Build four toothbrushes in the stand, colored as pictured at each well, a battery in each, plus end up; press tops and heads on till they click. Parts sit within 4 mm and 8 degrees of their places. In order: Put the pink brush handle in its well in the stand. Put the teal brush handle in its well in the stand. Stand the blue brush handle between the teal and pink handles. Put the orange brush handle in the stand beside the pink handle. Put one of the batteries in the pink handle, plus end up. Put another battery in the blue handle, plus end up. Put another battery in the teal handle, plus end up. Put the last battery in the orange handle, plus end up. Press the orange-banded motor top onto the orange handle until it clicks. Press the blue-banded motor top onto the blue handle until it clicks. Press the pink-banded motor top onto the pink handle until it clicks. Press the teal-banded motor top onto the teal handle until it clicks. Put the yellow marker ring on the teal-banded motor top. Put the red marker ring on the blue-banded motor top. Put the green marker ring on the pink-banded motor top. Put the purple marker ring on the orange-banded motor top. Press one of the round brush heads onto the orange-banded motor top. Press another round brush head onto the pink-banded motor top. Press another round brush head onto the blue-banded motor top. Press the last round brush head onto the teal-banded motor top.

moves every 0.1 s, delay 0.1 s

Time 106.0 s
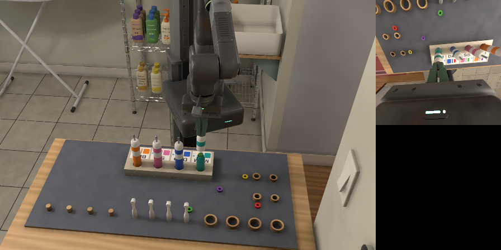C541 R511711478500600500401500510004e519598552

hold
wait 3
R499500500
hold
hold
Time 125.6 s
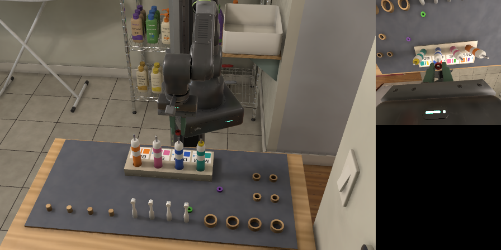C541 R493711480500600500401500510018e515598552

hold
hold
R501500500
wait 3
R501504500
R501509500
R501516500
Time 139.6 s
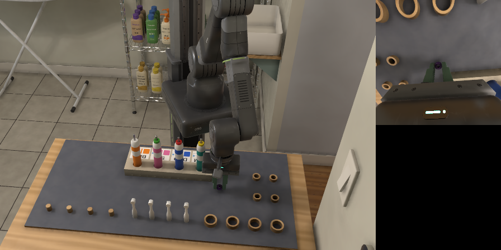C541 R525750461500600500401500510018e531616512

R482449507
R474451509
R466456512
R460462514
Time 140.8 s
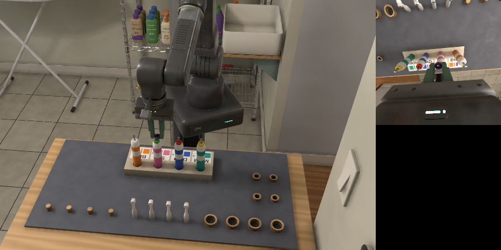C541 R472711479501600500401501510018e509600546

R459495514
R472501510
R485504505
R495502502
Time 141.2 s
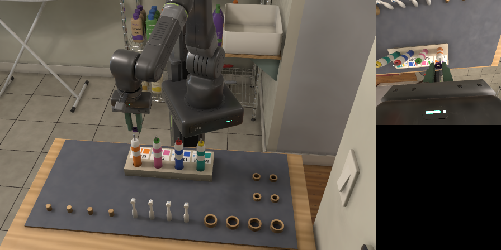C541 R459710483501600500401501511018e505601546

hold
hold
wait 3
R502500500
hold
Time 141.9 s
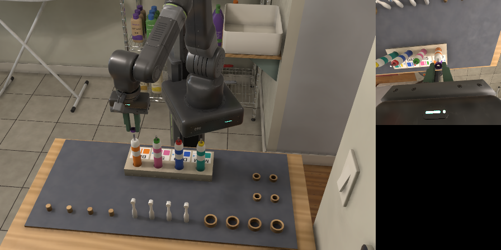C541 R458711483500600500401500510018e504601545

hold
hold
R501504501
R501509501
R501516500
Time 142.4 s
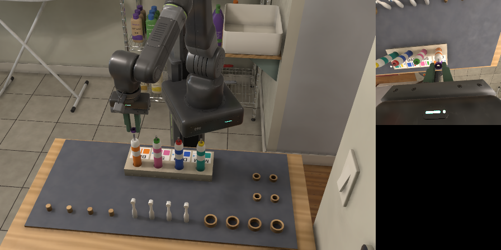C541 R458711483500600500401500510018e504601545

R501520501
R501517501
R501510501
R501504501
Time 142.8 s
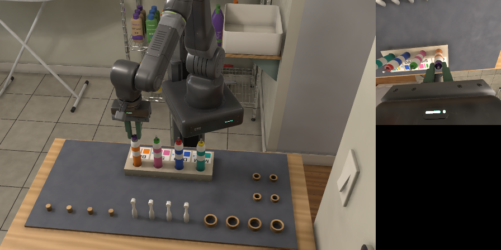C541 R459719483500600500401500510018e502603540

hold
hold
R501500501500500500518
R501501501
hold
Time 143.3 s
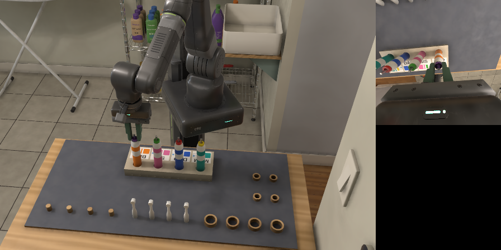C541 R459720483500600500401500510018e502603540

hold
hold
R500500499
R500499491
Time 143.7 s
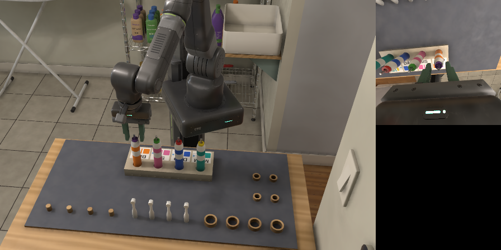C541 R459720483500600500401500510036e502603540

R500499480
R499501466
R499505456
R501509451
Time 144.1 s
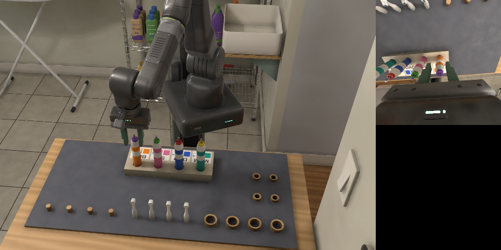C541 R458720475500600500401500510036e501605534

R503512451
R504515452
R504517453
R504518457
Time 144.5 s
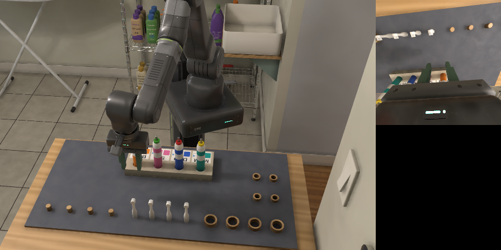C541 R459725454500600501401500510036e498614518

R504516463
R503513474
R502509484
R502504493
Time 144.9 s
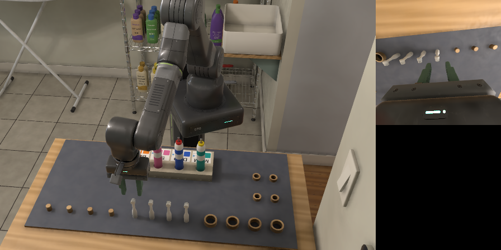C541 R460733438500600501401500511036e497623505

hold
hold
R500499502
hold
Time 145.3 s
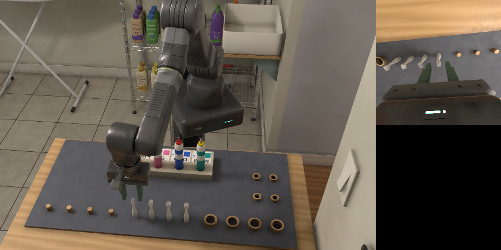C541 R460734436500600500401500510036e497624504

hold
R500499502
hold
R500499502
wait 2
R501512501
R501527501
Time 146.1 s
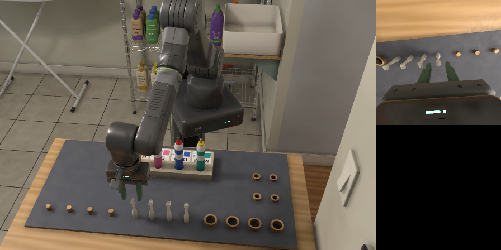C541 R460734436500600500401500511036e497624504

R501538501
R500538501
R500530502
R501519502
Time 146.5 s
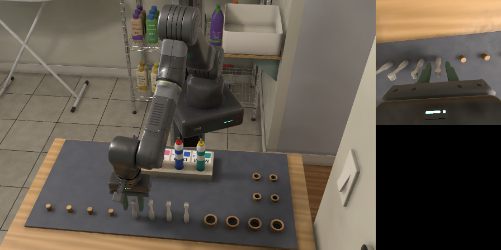C541 R460748436500600500401500510036e495630498

R501508501
hold
hold
hold
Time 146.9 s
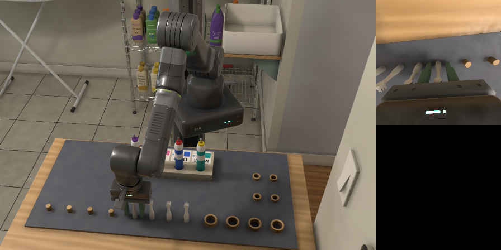C541 R460754436500600500401500510036e494633496

hold
R501499502500500500464
hold
R500499501
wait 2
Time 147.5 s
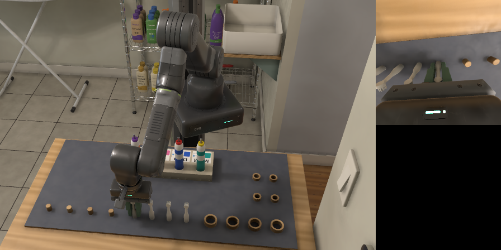C541 R460754436500600500401500510014e494633496

hold
R501497501
R501487501
R500475503
R500463511
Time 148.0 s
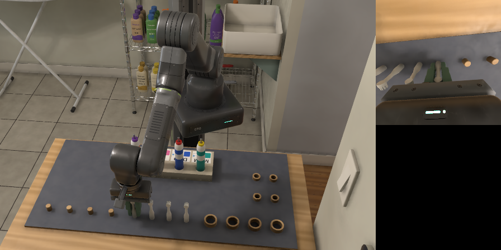C541 R460752436500600500401500511014e495632497

R500455521
R500454532
R499459540
R499463545
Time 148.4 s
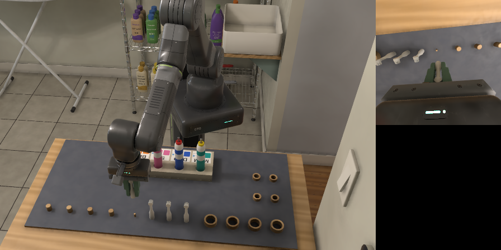C541 R460733446500600500401500510014e497617513

R499466548
R499468549
R499470549
R499472547
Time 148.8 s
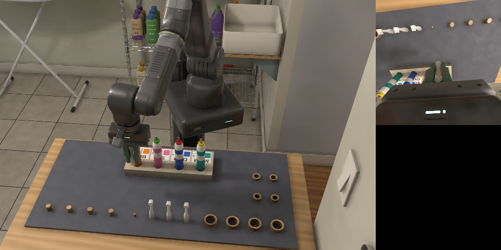C541 R459720463500600500401500511014e500608527

R499474544
R499482534
R500490522
R501496510
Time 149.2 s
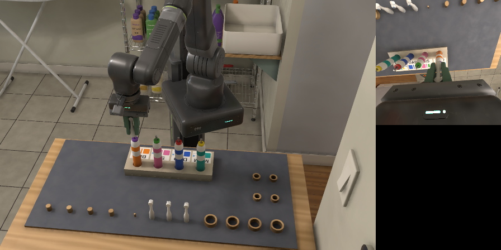C541 R458710482500600500401500511014e504601545

R501498503
hold
hold
hold
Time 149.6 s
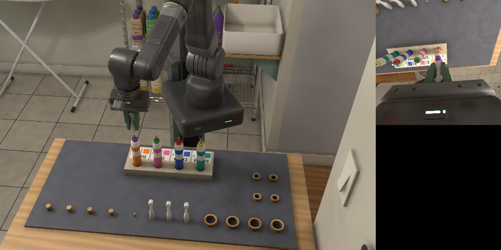C541 R458709483500600500401500510014e505601546

hold
R501500500
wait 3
R501504502
R502508503
R501513502
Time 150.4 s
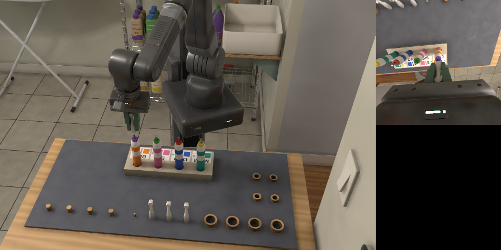C541 R459711484500600500401500510014e504601545

R501514501
R501512501
R501509501
R501508501
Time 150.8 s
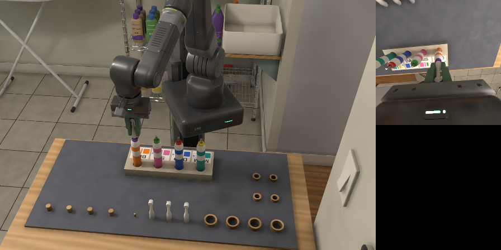C541 R459716484500600500401500510014e503602543

R501509500
R501510501
R501512501500500500500
hold
